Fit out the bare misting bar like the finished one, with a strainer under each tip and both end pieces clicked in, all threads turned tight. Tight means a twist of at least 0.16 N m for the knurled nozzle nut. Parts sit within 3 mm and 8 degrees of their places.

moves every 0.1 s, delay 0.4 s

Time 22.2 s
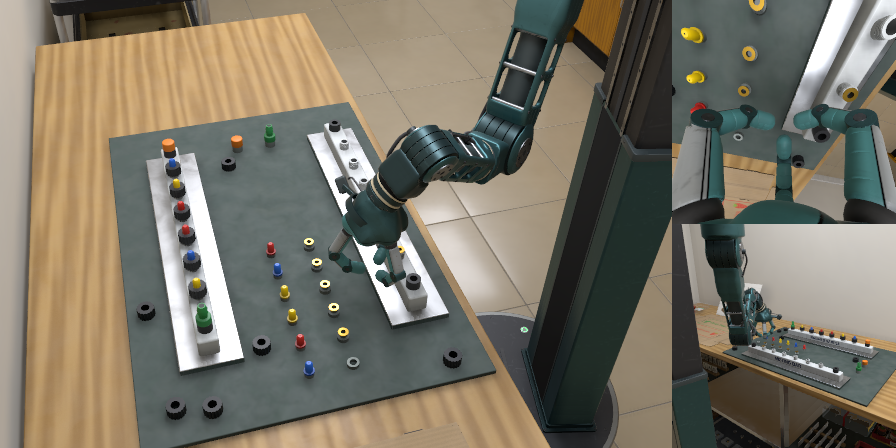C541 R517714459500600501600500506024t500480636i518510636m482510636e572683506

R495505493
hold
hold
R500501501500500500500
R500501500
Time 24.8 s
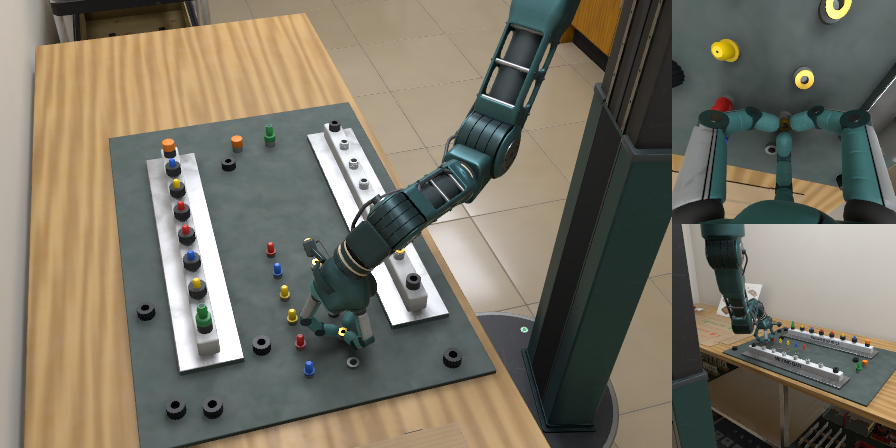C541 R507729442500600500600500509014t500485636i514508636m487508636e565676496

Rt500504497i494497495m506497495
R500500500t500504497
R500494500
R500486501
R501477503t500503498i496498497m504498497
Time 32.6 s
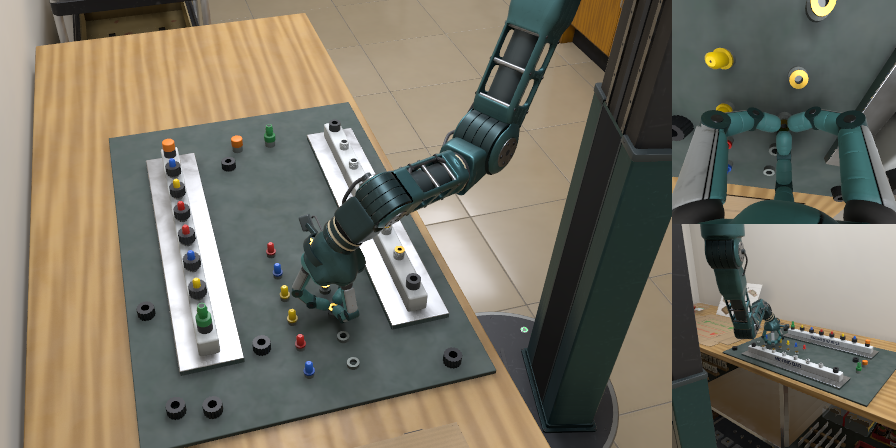C541 R503729456500600500600500499011t500487636i512507637m488507637e566679503

R509471524500505500500
R512474535500507499500
R514479544500509499500
R516485548501511500500
R517490550501513500500
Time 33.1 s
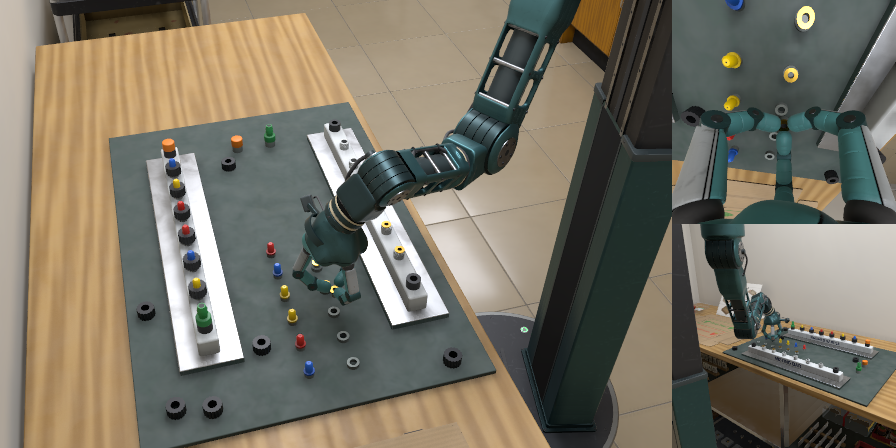C541 R504719458499600500600501497011t500487636i512507637m488507637e566680504

R517494550501513499500
R517496551501512499500
R517498549501510500500
R516499547501508500500
R513500538500505499500
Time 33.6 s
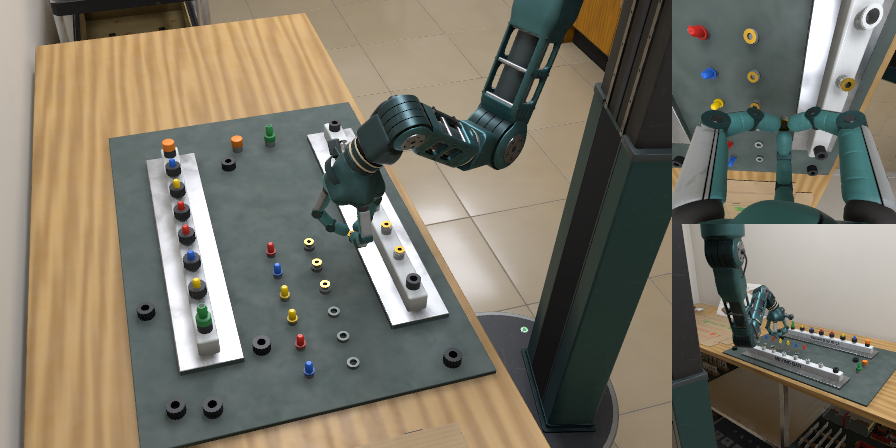C541 R511709481499600499598501479011t500487636i512507637m488507637e572685515

R509500527
R505500515
R502500506501500500500
hold
R500500500501500500500
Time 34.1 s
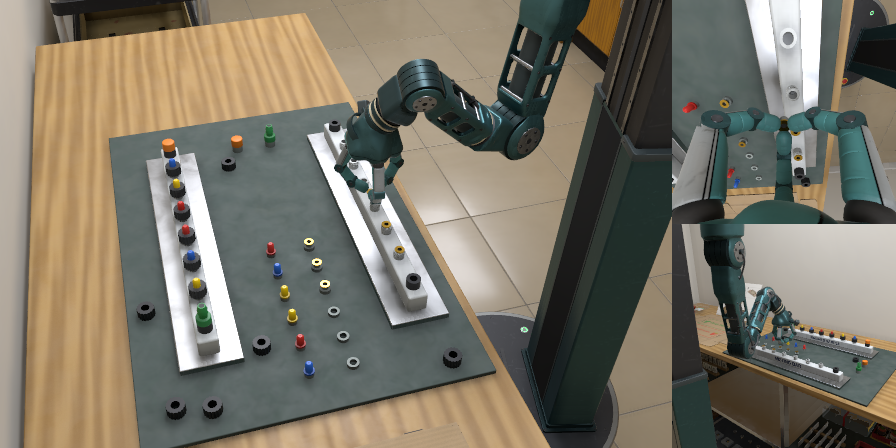C541 R520707506500600499593500464011t500487636i512507637m488507637e583688526

hold
hold
R500510499
R500519499
R500520500
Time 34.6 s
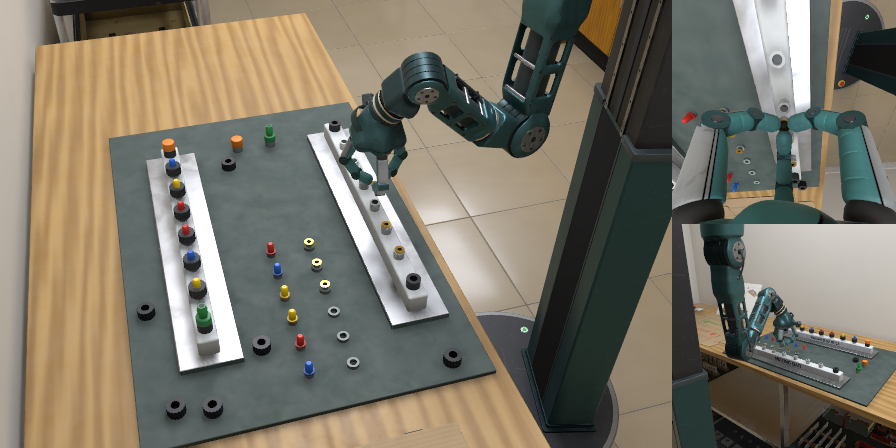C541 R521707510500600500593500463011t500487636i512507637m488507637e585689528

R500515500
R500512500
R500510500
R500506500
hold
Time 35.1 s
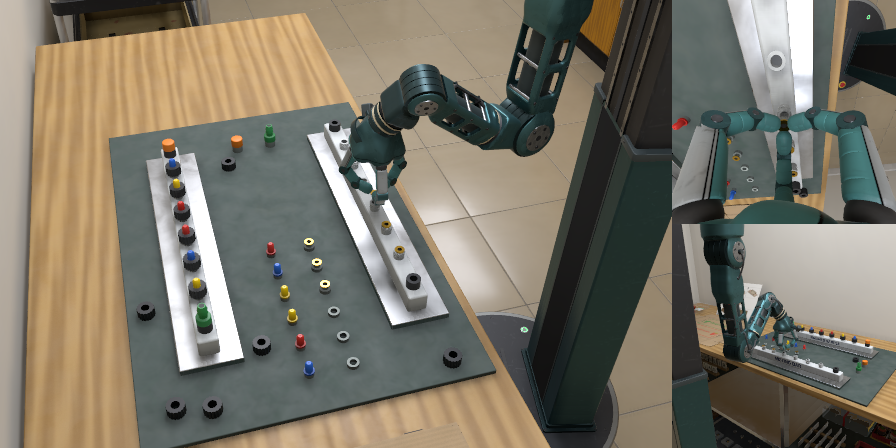C541 R521713510500600500593500463011t500487636i512507637m488507637e588689530

hold
R500500500500501500500t500502499i496498498m504498498
R500500500500503500500t500499500i499500500m501500500
Ri501500500m499500500
R499499499t500498500i502501500m498501500
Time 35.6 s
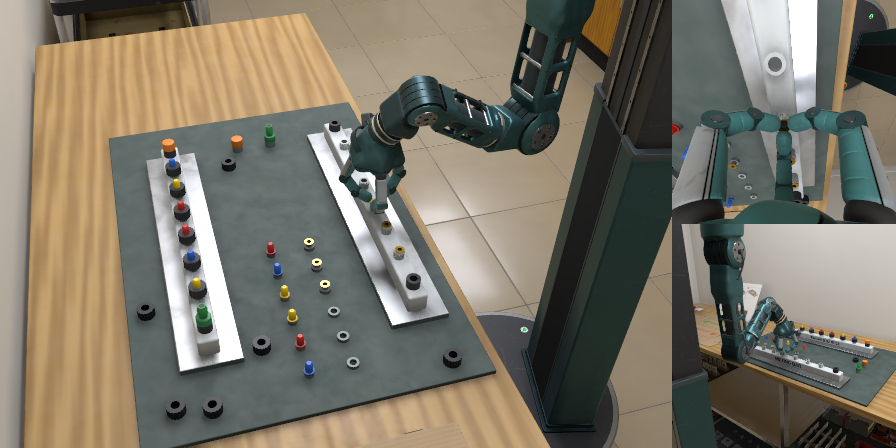C541 R521717510500600500593500463011t500487636i512507637m488507637e590689531

R498493497500498500500t500497500i503502500m497502500
R497487494500496500500t500494500i506503500m494503500
R490486482500495500500
R482490468500493500500
R477497458500489500500
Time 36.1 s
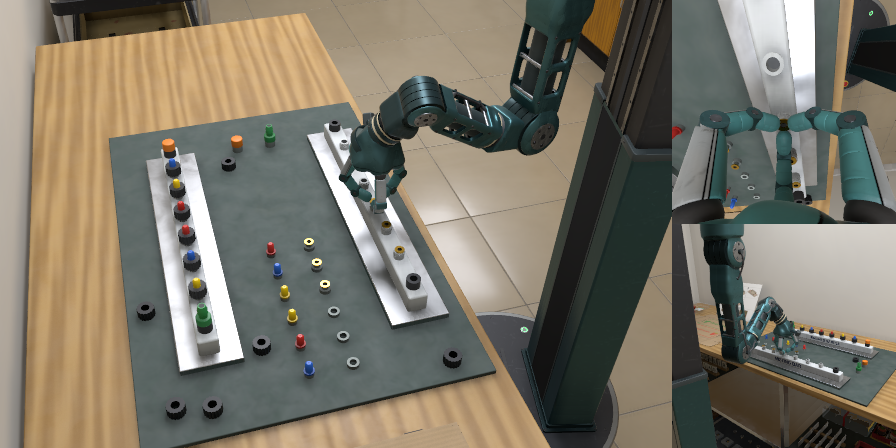C541 R521717510500600500592500461013t500485636i513507637m487507637e590689530

R475503454500485500500
R474507453500483500500
R475509454499483500500
R476512457499486501500
R478514462499489501500
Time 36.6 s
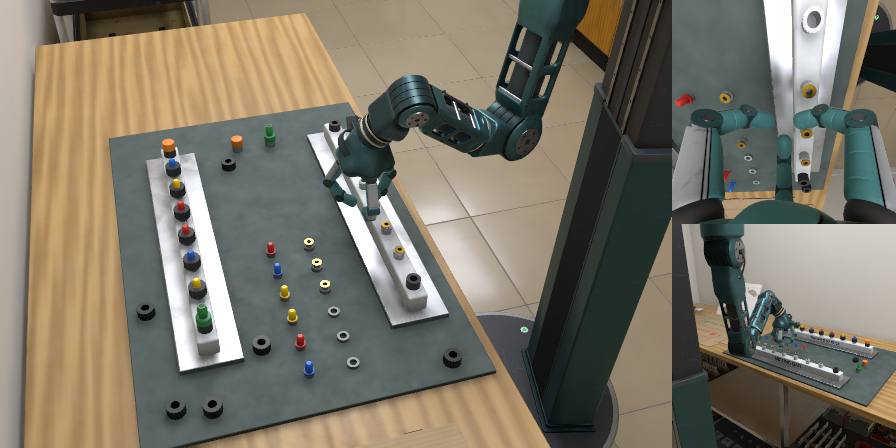C541 R515712497500600500596500472025t500480636i518510637m482510637e579688523

R484513471499494500500
R490510482499497500500
R496506492499499501500
hold
R500500501
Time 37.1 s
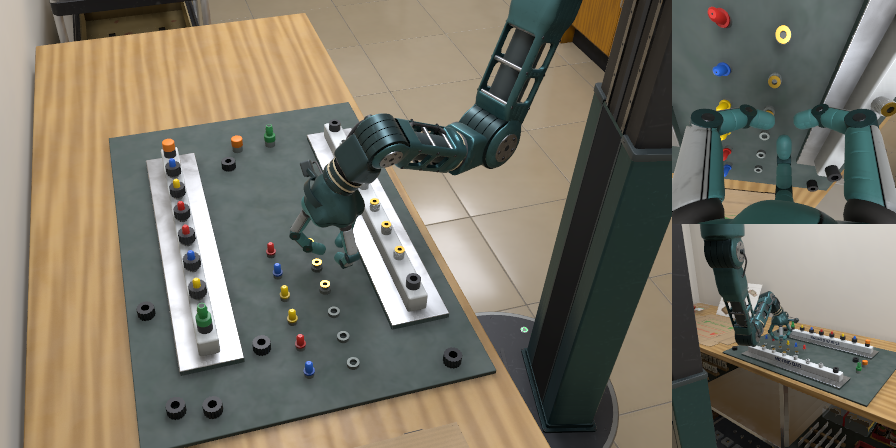C541 R503717476500600501600500497025t500479636i518511637m482511637e568683512

hold
hold
hold
R500506500
R501513501
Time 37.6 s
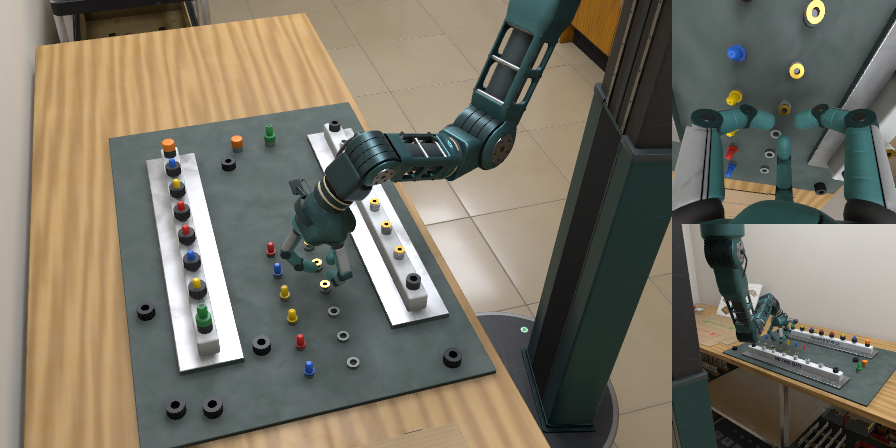C541 R499721469500600500600500502025t500479636i518511637m482511637e566682510

R501517501
R500518500
R500514500
R500510500
hold
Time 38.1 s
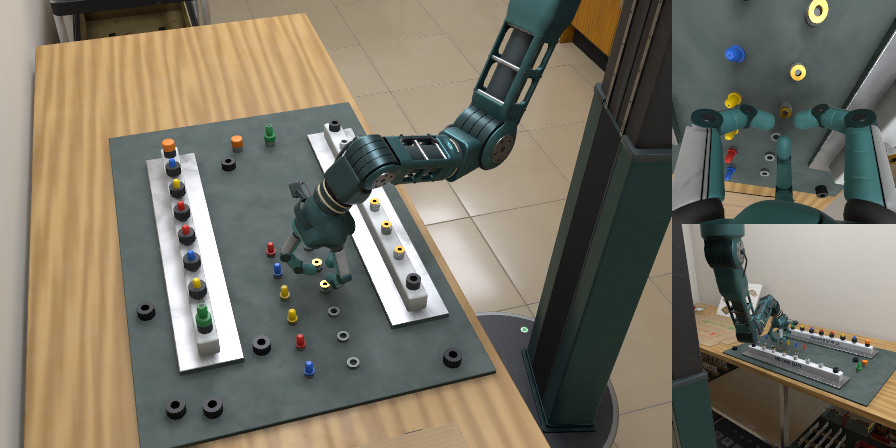C541 R499723469500600500600500502025t500479636i518511637m482511637e566682510

hold
R500500500
hold
Rt500504500i497498500m503498500
Rt500506500i495497500m505497500
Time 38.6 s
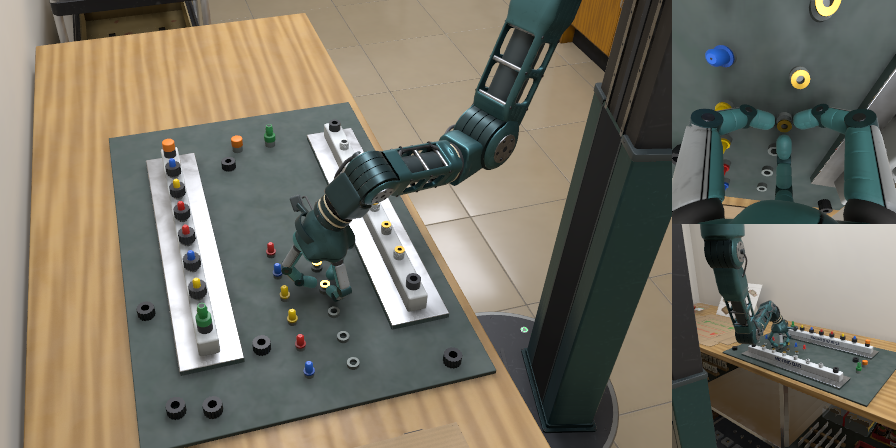C541 R499730469500600500600500502025t500479636i518511637m482511637e567682511

hold
Rt500504500i495497500m505497500
Rt500504500i495497499m505497499
Rt500504500i498499499m505497499
Rt500500499i497499498m503499498
Rt500501497i495497496m504498496
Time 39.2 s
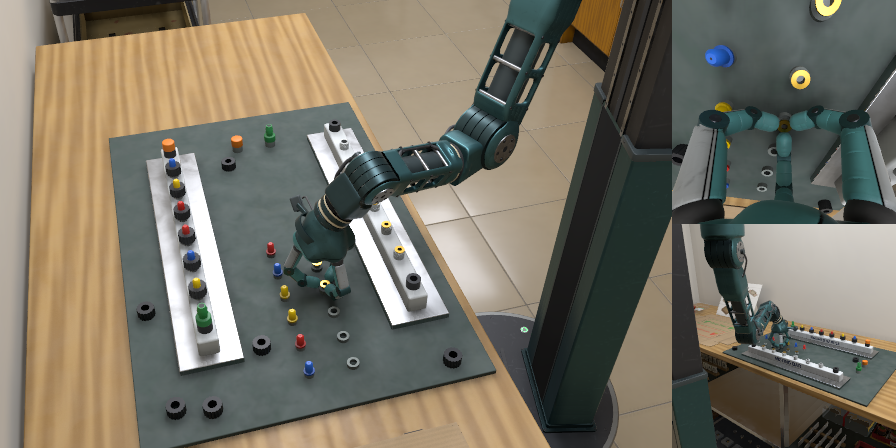C541 R499730469500600500600500502015t500485636i514508637m486508637e567682511

R500500500
R500494500
R500485501m503498498
R501476503500501500500
R503471509500503500500
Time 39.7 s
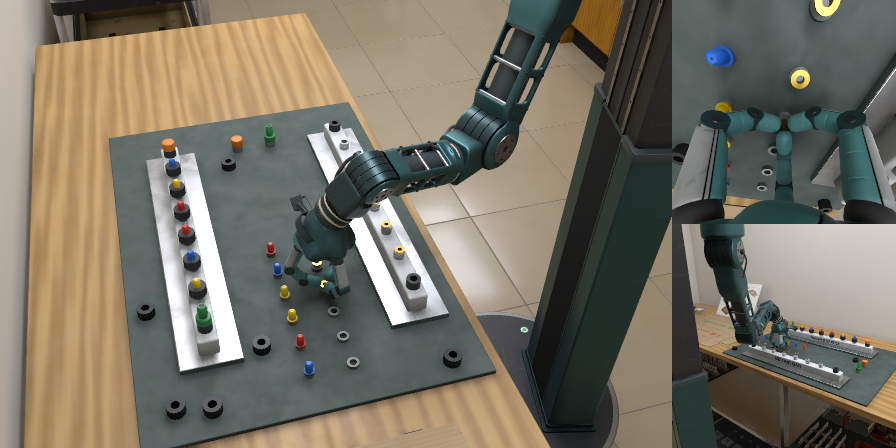C541 R499730469500600500600500502011t500486636i512507636m488507636e567682511

R506470521500506500500
R510472534500510499500
R514477543500515499500
R516483548501518500500
R516489551501520500500
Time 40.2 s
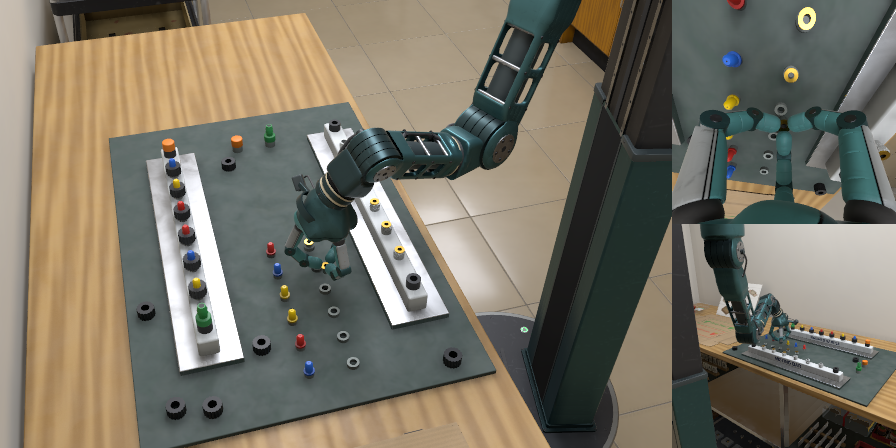C541 R500719472499600500600501499011t500486636i512507636m488507636e567682511

R516492552500521499500
R516495552500520499500
R516497552501518499500
R516499549501515499500
R514500545501511500500
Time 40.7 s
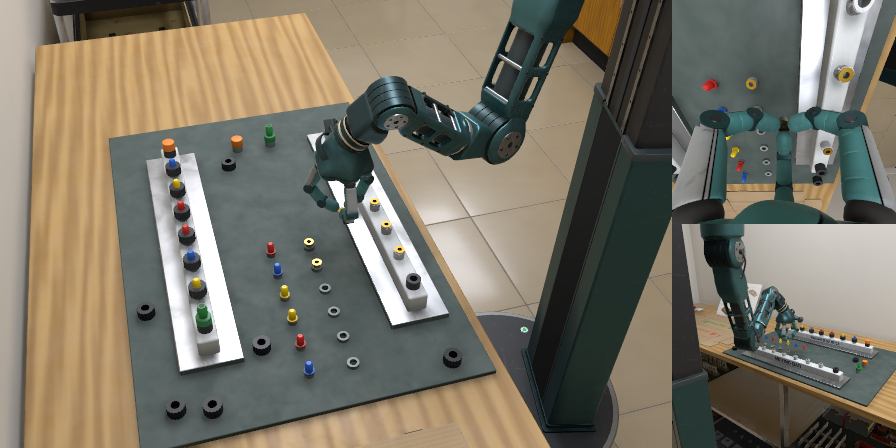C541 R508709496499600499595500469011t500486636i512507636m488507636e572685519

R511500534
R507500522501502500500
R503500510
hold
hold
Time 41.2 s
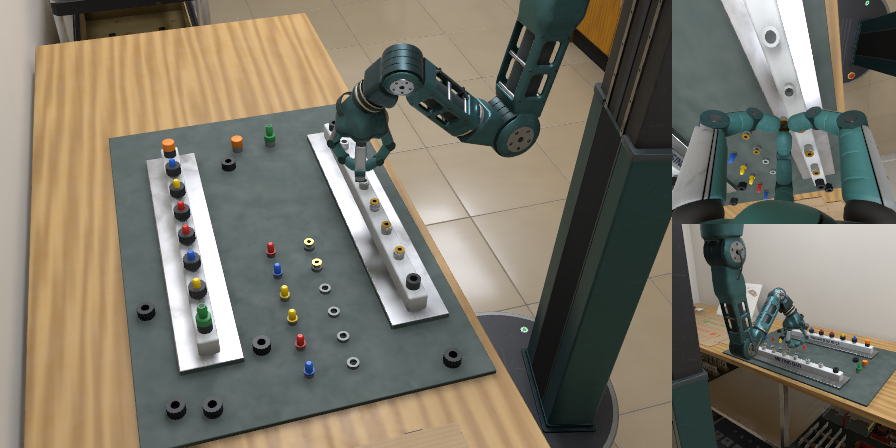C541 R515708519500600499584500445011t500486636i512507636m488507636e581688528

R500510500
R500519501
R501519501
R500515500t500502499i496497497
R500513500
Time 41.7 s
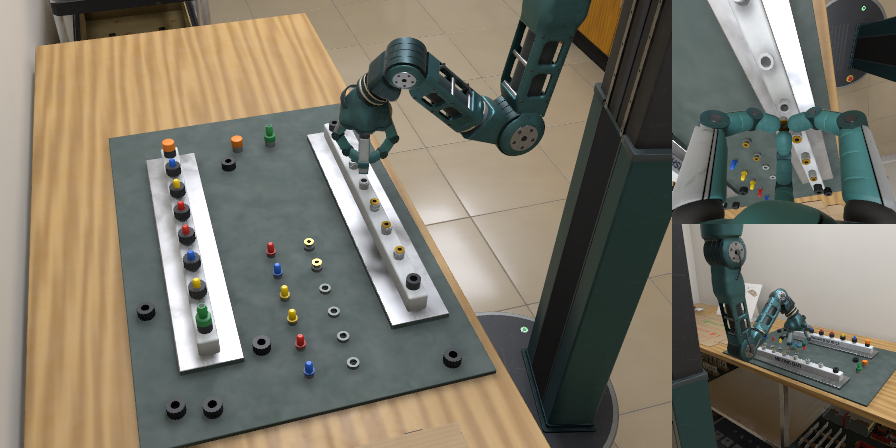C541 R517708525500600500583500444011t500486636i512507636m488507636e583688530

R500510500
R500506500
R500502500
Ri496496498
Ri497497498m503497498
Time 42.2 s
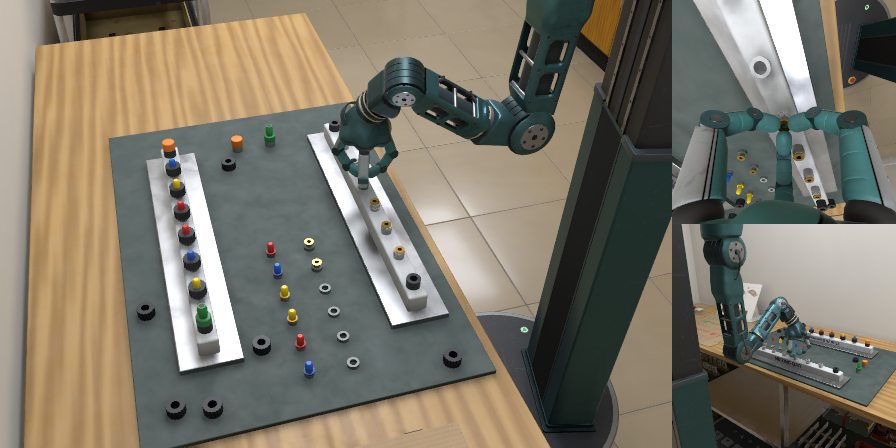C541 R517717526500600500583500444011t500486636i512507636m488507636e588689531

Rt500502499i498498499m502498499
R499500500500501500500t500501499i499499499m501499499
R499500500500502500500t500499500i501500500m499500500
Ri501501500m499501500
R500498500t500497500i502501500m498501500
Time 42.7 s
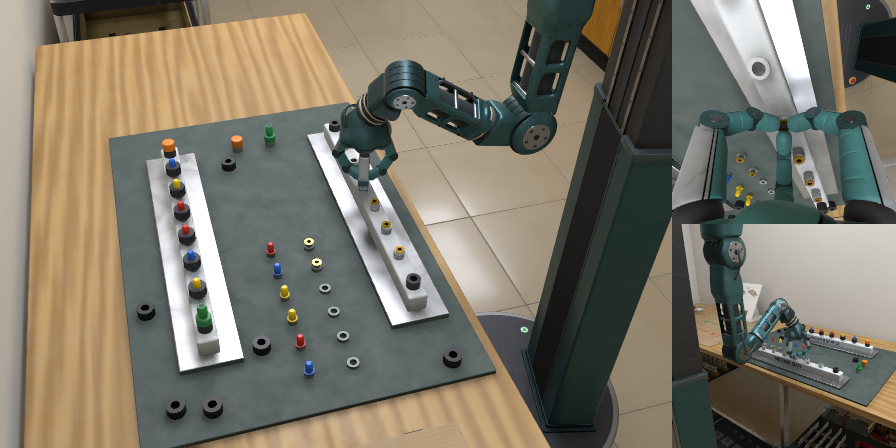C541 R517718526500600500583500444011t500486636i512507636m488507636e589689531

R499492498t500497500i503502500m497502500
R496487493500498500500t500495500i505503500m495503500
R489487479500497500500
R483491465
R478497455500498499500
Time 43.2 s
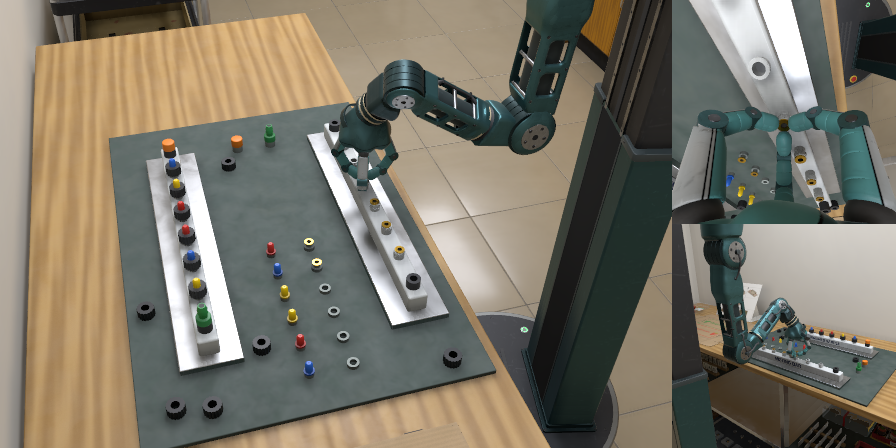C541 R517717526500600500582500442014t500485636i513507636m487507636e589689531

R476503452500497499500
R475507451500497500500
R476510452500497501500
R478512454499497501500
R480514459499498500500
